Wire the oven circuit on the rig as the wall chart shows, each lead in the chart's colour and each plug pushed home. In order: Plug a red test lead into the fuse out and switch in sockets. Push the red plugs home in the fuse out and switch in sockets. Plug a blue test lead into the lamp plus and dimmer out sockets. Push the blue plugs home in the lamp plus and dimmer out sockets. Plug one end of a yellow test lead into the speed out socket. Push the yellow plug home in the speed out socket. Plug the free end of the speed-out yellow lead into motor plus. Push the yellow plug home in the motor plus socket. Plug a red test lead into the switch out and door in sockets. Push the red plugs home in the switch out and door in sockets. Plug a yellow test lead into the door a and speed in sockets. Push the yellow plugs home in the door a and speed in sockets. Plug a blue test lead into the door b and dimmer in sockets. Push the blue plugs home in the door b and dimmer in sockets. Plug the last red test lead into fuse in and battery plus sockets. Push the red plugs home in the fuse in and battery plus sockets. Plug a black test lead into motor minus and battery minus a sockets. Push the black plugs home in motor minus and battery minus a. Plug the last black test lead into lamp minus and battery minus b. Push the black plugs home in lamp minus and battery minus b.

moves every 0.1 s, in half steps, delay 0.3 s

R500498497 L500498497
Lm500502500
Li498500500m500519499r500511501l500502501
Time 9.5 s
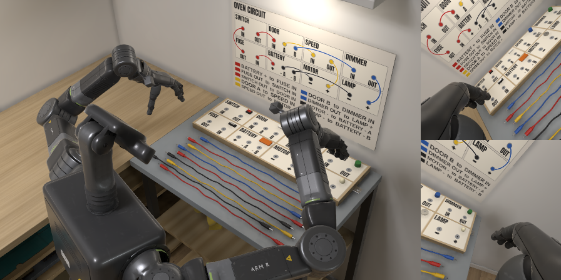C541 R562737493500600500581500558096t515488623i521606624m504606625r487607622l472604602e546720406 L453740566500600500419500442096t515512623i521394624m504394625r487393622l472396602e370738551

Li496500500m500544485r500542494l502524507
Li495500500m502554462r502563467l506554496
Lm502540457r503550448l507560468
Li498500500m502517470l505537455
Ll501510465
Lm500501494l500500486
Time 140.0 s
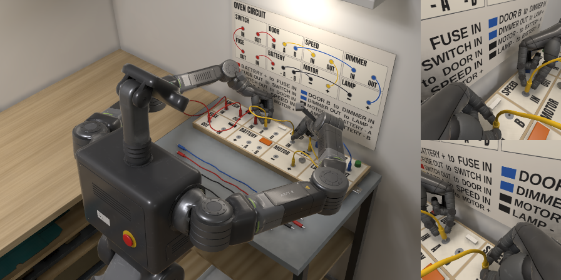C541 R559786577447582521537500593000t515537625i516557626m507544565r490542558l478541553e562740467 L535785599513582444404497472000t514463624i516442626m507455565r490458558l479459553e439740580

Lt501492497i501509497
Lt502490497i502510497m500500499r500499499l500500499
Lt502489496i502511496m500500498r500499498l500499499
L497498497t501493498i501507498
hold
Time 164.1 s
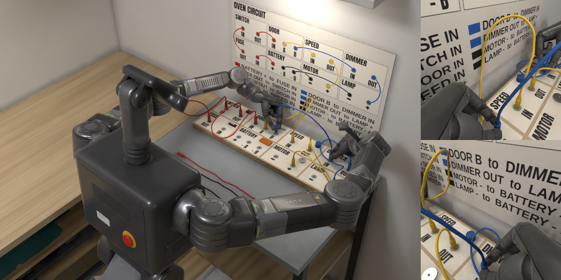C541 R588788552446582519538503593000t515535625i517555626m507545563r489543556l478542551e568737453 L544786591517582445404501472000t515463625i518444627m507455563r489457556l478459551e444742577

L499508499
L499510499
hold
hold
hold
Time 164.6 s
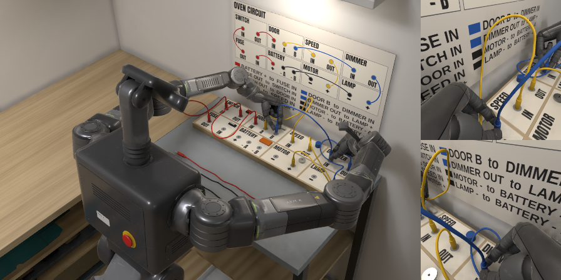C541 R587788552446582519538503593000t515535625i517555626m507545563r489543556l478542551e568737453 L544787591517582445404501472000t516463625i518444627m507455563r489457556l478459551e444742577

hold
hold
R497502500i502485494 L497504497i501517493
R497500500t501510496i501491496m500499503r500500502l501499502 L497502497t500489496i500511495m500501503r500500502l501500501
R499498499t500502499i499500499m500500506r501498507l501499503 L496500498t500499498i499501498m499500506r501501504l501502505
R497496497t500498499i499505499m499500507r501498508l501497505 L497498500t500503499i499496499m499500507r501502508l501502507
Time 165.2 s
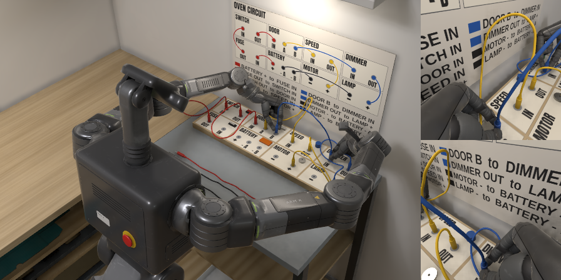C541 R587788552446582519538503593000t515535625i517555626m507545563r489543556l478542551e568737453 L544787591517582445404501472000t516463625i518444627m507455563r489457556l478459551e444742577

R496488498t500497500i499505500m499500504r500499506l501498506 L497490497t500504500i499496500m500501508
R494478500i500504499m500501503r500499505l500499504 L499480496i499496500r500501505l500500504
R492472500m500500502l500500502 L496476496m500501506
R492476500i500501500m500500502r500500503l500500501 L496478496i500499500l500500501
R494484500m500499502 L497484497
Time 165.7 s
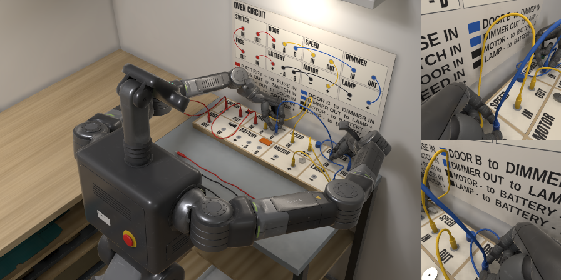C541 R587787552446582519538504593004t515533624i516560626m506545570r490541564l479539558e568736452 L544786591517582445404501472004t515467624i516440626m506456572r490459564l479461558e443742577

R497492500 Lt500499500i500501500
Rm500499501r500500499
Rm500499501
Lm500500499
Rr500500499
Rt500504500i500496500 Lt500496500i501504500m500500498
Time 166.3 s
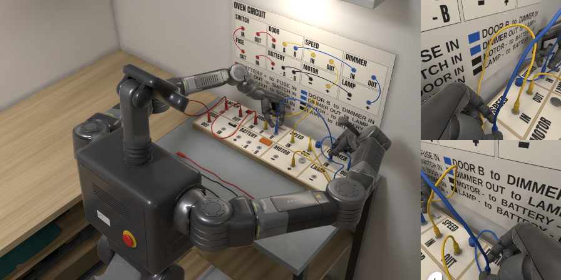C541 R587783552446582519538504593005t515532624i516561625m506544574r490540567l479539559e569734452 L544783591517582445404501472004t515467625i515439626m506457577r490460566l479461560e442740578

Rt500505500i500495500 Lt500495500i501505500
R499498499t500505500i501495500 L499498499t500495500i501505500
Rt500505500i501495500 Lt500495500i500505500
Rt500505500i501495500 L499498499t500498499i500503499
Rt500503499i500496499 Lt500492497i501508497m500500498r500500499l500500498
Rt500508498i501492498m500500498r500500497l500500498 Lt500491497i501509497m500500497r500500497
R497500500m500500497 Lm500500497l501500497
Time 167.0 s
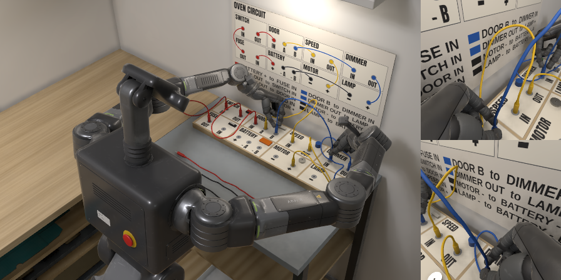C541 R587783552446582519538504593000t515537625i516556626m506543574r490540566l479539559e569734452 L545783591517582445404501472000t515463625i516444626m506457574r490460566l479461560e443740578

Ri501492498m500500497r500500497l501500497 Lm500500497r500500497
Rt500509497i501492497m500500497r500500497 Lm500500497r500500497l501499498
Ri501491497m500500497r500500497l501501498 Lm500500497l500500498
Rm500500497l500501498
Rm500500497r500501498 Lm500500497r500499498l500499498
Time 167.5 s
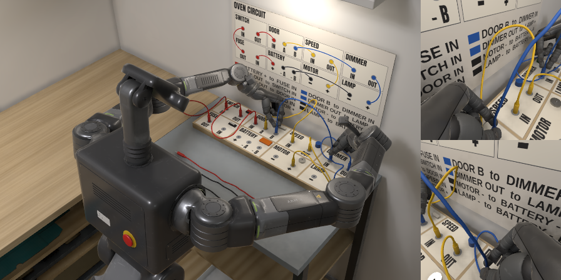C541 R587783552446582519538503593000t515538625i516555626m506543571r490540563l479539557e569734452 L545783591517582445404501472000t515462625i516445626m506457570r490460562l479461556e443740578

R497502500m500501498l500501499 L496502498
R497506497 L496506498e501496499
R497512497 L496512498
R497516497 L494516500
R499520499 L497520500
R500524497 L496522501
R500528497 L496526501
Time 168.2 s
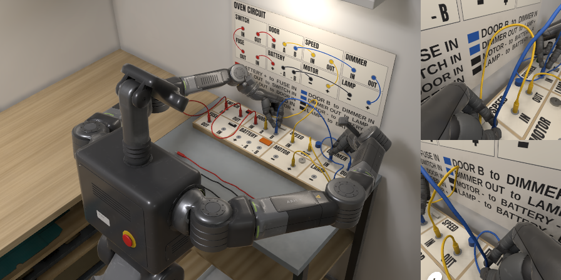C541 R587783552446582519538503593000t515538625i516555626m506544567r490541560l479541554e569734452 L544783591517582445404501472000t515462625i516445626m506456566r491459559l479459554e443739578

R500528497 L496530501
R499530496 L497530500
hold
hold
hold
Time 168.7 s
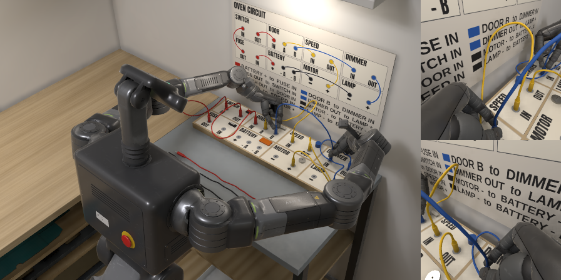C541 R587785552446582520538503593000t517538625i516554626m506544567r490541560l479541554e568736453 L544785591518581445404502472000t517462625i516445626m506456566r491459559l479459554e444741577

hold
hold
R500518497r499501499 L496520501r499499500
R500514497t499506498i501496498m500499502r499500501l501499501e500496500 L496516501t499495499i501504499m500500502r499500502l500500501
R500506497t499499499i500502499m500499505r500500502l500500503 L496508501t498501499i500498499m500500505r500500503l501501504
R502498496t498496499i499506499m500500506r500497504l500499505 L496500504t498505500i499495500m500500504r500500504l500501503
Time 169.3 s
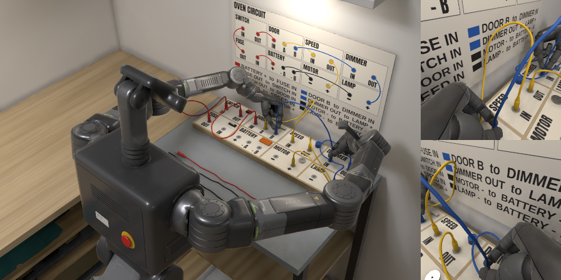C541 R587785552446582520538502593000t517537625i516554626m506544567r490541560l479541554e568737453 L544785591518581445404502472000t517462625i516445626m506456566r491459559l479459554e444741577

R509488495t498496500i499507500m500500502r500498504 L494490511i499494500r500500504l500500503
R513476488499500499500t498496500i499506500m500500502r500499504l500499503 L488478516501500501500t498504500m500500503r500500502l500500502
R504464475499500496500t499498500i499503500m500500502r500500503 L474464504506498503500r500500502
R489460458496502490500i499500500r500501503 L460458488510496505500t499500500
R468452443492502485500t500501500i500499500r500501501 L447452465515496508500t500499500i500501500m500500502r500501501l500501501
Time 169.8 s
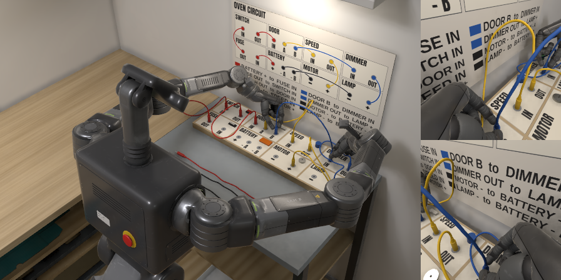C541 R588785552446582518537504593003t516534624i516559625m506544572r490539563l478540558e568735453 L544786592517582445404501472003t516466625i516441626m506456571r490459563l478460557e443740577

R450448435490502482500r500501500e513438416 L439450444515494511500i500501500r500501501e418438531
R443450433488504481500e506434420 L435452437519492512500
R440456433487504477500e499436431 L431456438522492515500
R444464438484504474500 L429464448526492517500
R448472445482506471500 L430470458529490520500
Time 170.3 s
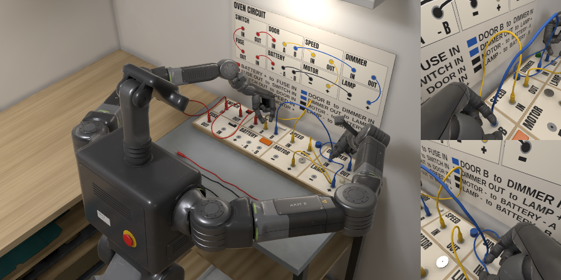C541 R584775541455588515539505592005t515533625i515561625m506544574r490540567l478539560e572725438 L534775588514587453405498469004t515467625i516439626m506456574r490460566l478461559e428730584

R453478451480506469500 L431476465530490521500
R454482452479506468500 L434480468530490521500
R454482452479506468500 L432482470531488523500
R454484452479506468500e492464500 L432482470533488522500
R457490455479506468500e492464510 L432488472533490522500
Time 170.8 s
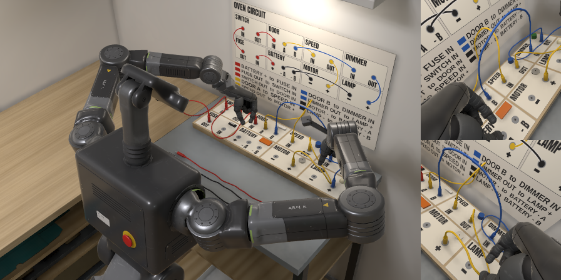C541 R572767526478597504545507589004t515533625i515561625m506544574r490540566l478539560e570711423 L516767576503597476409493460004t515467625i516439626m506456575r490460566l478461559e413712586

R461498457479506468500e493466517 L433498477533490522500
R465510459479506468500 L434510484531488523500
R467518460480506466500 L433520488533488524500
R468522462480506466500 L432524491533488524500e527476489
R469524460479506468500 L434526492534488523500e533476489
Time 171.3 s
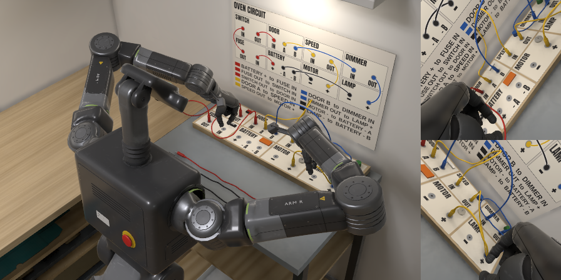C541 R562765513506599487553508585004t515533625i515561625m506544574r490540566l478539560e568702423 L498764571487599505415491448004t515467625i516439626m506456575r490460566l478461559e410701583

R471524462479506468500 L434526492533488522500
R471524462480506466500 L434526492533488522500
R469526460480506466500e486488586 L434526492531488523500
R472526460482506468500e481494590 L434528492531490523500
R476532465480508469500 L441532494533490522500
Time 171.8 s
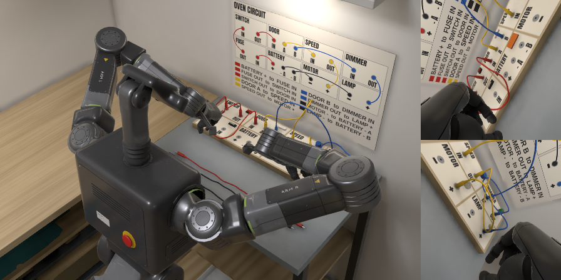C541 R556770502533589470559506580004t515533625i515561625m506544574r490540566l478539560e567698435 L480770570467590530423492437004t515467625i516439626m506456575r490460566l478461559e416695581

R480540472480508469500 L451540496532490520500
R485550481483506472500 L466550498527490518500
R491554490486504475500 L480556502523490517500
R494548497488504481500e475542571 L490548501519492512500e579530474
R496536498492502488500e477522553 L494534500514496509500e561510472
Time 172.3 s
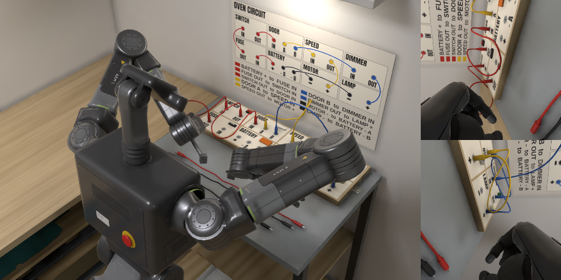C541 R550777493554571454565501576004t515533625i515561625m506544574r490540566l478539560e563699458 L464778569448571549430498428004t515467625i516439626m506456575r490460566l478461559e431698579

R499516499496500493500e486506526 L499516499507498505500e535502485
R497506497e494504511 L497506497e512504495
hold
hold
hold
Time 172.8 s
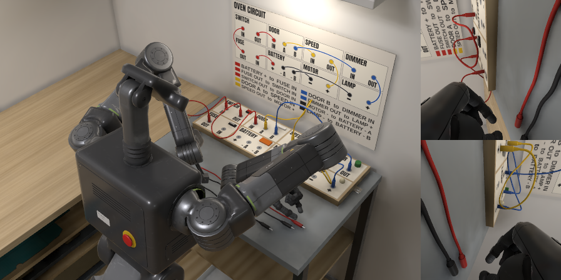C541 R550788491562558447566498575004t515533625i515561625m506544574r490540566l478539560e557708474 L461788570439557555434502425004t515467625i516439626m506456575r490460566l478461559e447705574

hold
hold
R501498499 L500498500
hold
L500500500
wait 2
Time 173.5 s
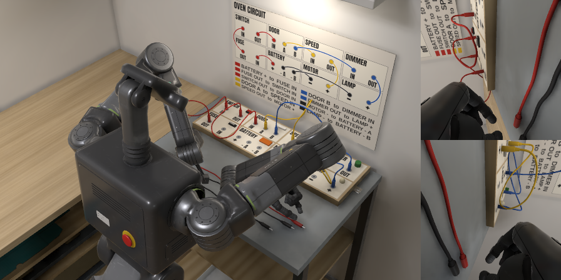C541 R550788491562557447566497575004t515533625i515561625m506544574r490540566l478539560e557708475 L461788570439557555435502424004t515467625i516439626m506456575r490460566l478461559e447705574

hold
R500504500500502500500 L499502499
R500512500 L499510499
R501522501 L499522499
R503528503500502500500 L499530499501498499500
R501532501 L499532499
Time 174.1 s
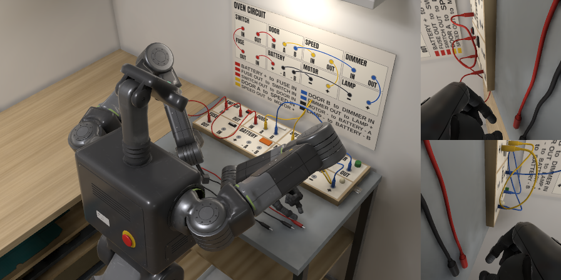C541 R550788491562557447566497575004t515533625i515561625m506544574r490540566l478539560e557708474 L461788570439557555435502424004t515467625i516439626m506456575r490460566l478461559e447706574

R500530500 L500528497
R499524499 L500522497
R499514499 L499516499
R499508499 L499508499
L499504499
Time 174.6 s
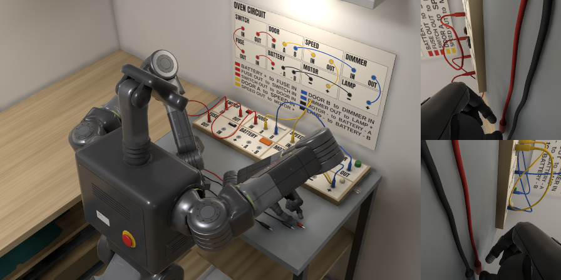C541 R551795492561557446568498574004t515533625i515561625m506544574r490540566l478539560e557714477 L462795570439557554435503424004t515467625i516439626m506456575r490460566l478461559e450712574

Lt501501500
Rt501499500
Rt502499500 Lt502501500
Li500500499
hold
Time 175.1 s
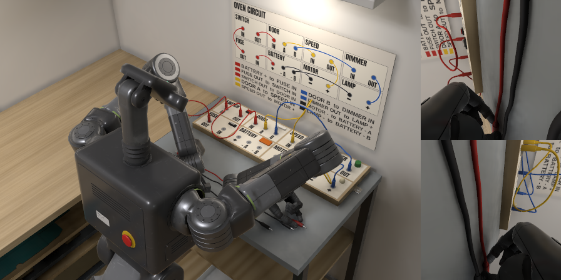C541 R550798492561557446567498574004t514533624i515561625m506544574r490540566l478539560e557716477 L462798570439557555435504424004t514467624i515439626m506456575r490460566l478461559e451714574

Rt501504500i500497500 Lt502497500i501505500
R499500499i500496500 Lt501496500i500504500
Rt501505500 Lt501495500i500505500
Rt501505500i501494500 Lt501495500i501507499
Rt501501500i500498500 Lt501500500i501505500
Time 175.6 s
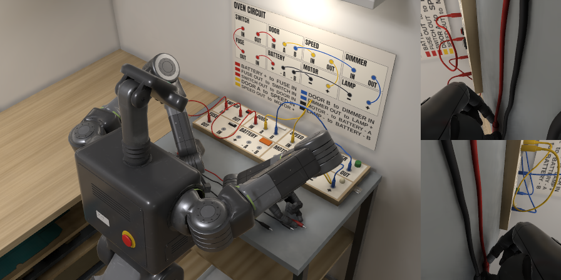C541 R550798492562557446567498574004t514533624i515561625m506544574r490540566l478539560e557716477 L462798570439557555435504424004t514467624i515440625m506456575r490460566l478461559e451714574

Rt501505498i501494498m500500499r500500499l501500499 Lt501496499i501506498m500500499r500500499
Rt502509497i502490496m500500497r500500497l501500497 Lt502491497i502510496m500500497r500500497l501500497
hold
Ri502489497m500500497r500500497l501500497 Lt502491497i502512496m500500497r500500497
Rm500500497r500500497l501500498 Lm500500497r500500497l501499498
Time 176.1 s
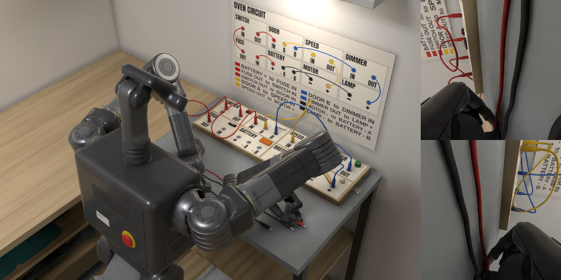C541 R550798492562557446567497574000t514536625i516559626m506544574r490540566l479539560e557716477 L462798570439557555435504424000t514464625i516442627m506456575r490460566l478461559e451714574

Rm500500497r500500497l500500498 Lm500500497l501499498
Rm500500497r500500497l500500498 Lt501492498m500500497r500500497l500500498
Lm500500497l500500498
Rt501509497m500500497r500501497l500501498 Lm500500497r500499497l500500498
R497496497501500501500t501511496i502487495m500500497l500501498 L497498497t502490496i503514495m500500497l500499498
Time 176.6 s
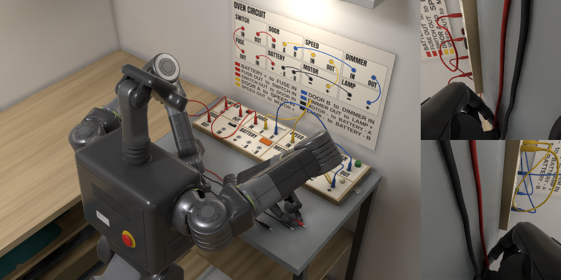C541 R551798492562557446567497574000t515537624i516558626m507544569r490540561l479539555e557716477 L462798570439557555435504424000t514462624i516441626m507456569r490460561l479460555e451714574

R497490497m500500497r500501498l500501498 L497490497t502489496m500500497
R496472501504500504500t501510497m500500497r500501498e503470489 L500472494494502497500m500500497r499499498l500499499
R491452505508500509500t501508498i501492498m500501498l500501499 L503452492488504492500t501491498i501511497m500499498l500499499
R488436508515500516500t501506499i501494499m500501500r499502500l500501500 L509436489482504486500t501495499i500507498r500498499e450434510
R485428511520500525500m500500502r499501501l500500501 L511428488475504482500m500500501r500499501l500500501
R482424519524500527500m500499503r500500502l500499502 L515426489471506477500m500501503r500500502
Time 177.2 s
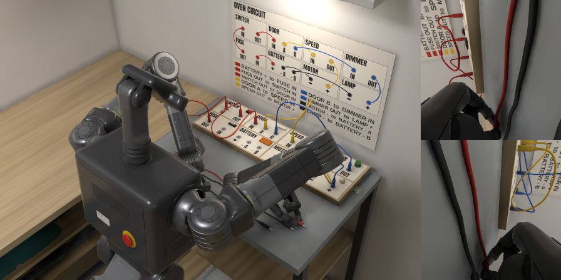C541 R550796492561559447567497574000t514537624i516557625m507544564r490541557l479541552e557714476 L462796570440558554435503424000t514463624i517442626m507456564r490459557l479459552e450712574

R475430526524500527500 L514432495471508477500l501501502
R467438544524500527500 L515442508471508477500r500500502
R459446562521498527500 L516454521473506479500
R451454577521498524500 L517464528473506479500m500500501
R446458581521500524500e483484520 L517468531474506480500
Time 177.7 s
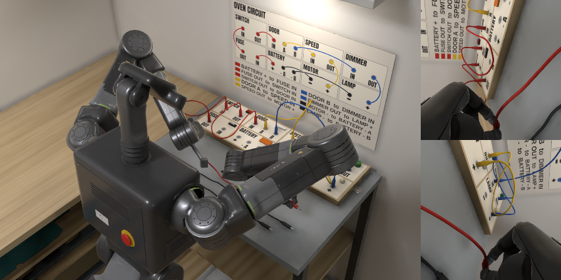C541 R546779497547578459568498573000t514537625i516558626m507544566r490542558l478540553e561699461 L466779567453577543431498428000t514464625i516443626m507456566r490458558l478459553e430696578

R445460582523500525500 L517468533473506479500e401510501
R445458582523500525500 L517470533474506477500
R445456582523500525500t501507498i501493497m500500501r500500501l501500501 L518466532476506479500
R445460582523498525500 L517470531474508480500
R446462581523498525500 L518470532476508479500
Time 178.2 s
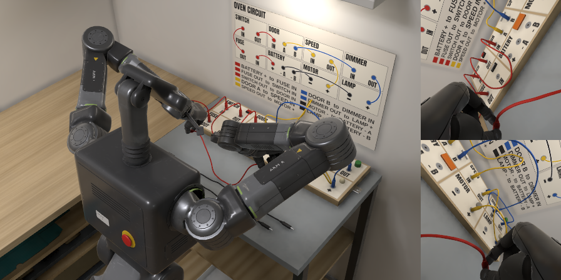C541 R533768517528593476568499574000t514537625i516558626m507544566r490542559l478540553e559695462 L471771573470593524426494433000t514464625i516443626m507456567r490458559l479460554e403695581

R448462582523500525500t501509497i501492497m500500499r500500499l500500499e483504532 L518472532474506477500
R452466581523500525500t501508498i501493498e484506530 L520474531473506479500
R456470580524498527500t501509497i501492497e487512528 L521478532473506479500
R468480578525498528500i502490497m500500498r499501499l500501499 L524484530473506476500
R482492576525500528500t502511497i502489497r499501498 L527496527471508477500
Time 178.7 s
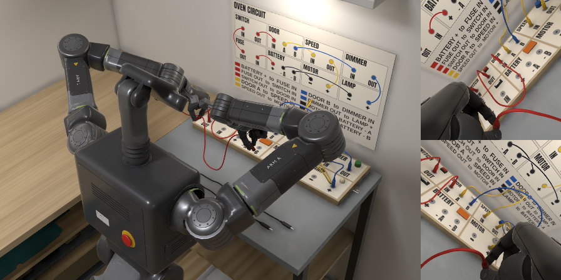C541 R518758539507600494568499574000t514537625i516558626m507544567r490542559l479540554e555695470 L477764581489599503421493439000t514464625i516443626m507456567r490458559l479460554e385700580

R490502576525500528500t502512496i502488496m500501498l500501498 L530502527470508476500
R495506575528500528500r500501498 L531506528470508476500
R496512573528500528500 L530508527470506476500t502492498i501507498
R498516569527500527500m500500499 L528512526471506477500t502491497i501508497m500500499r500500499
R502532562521500524500e504556513 L530522527476506479500t502493498i501506498
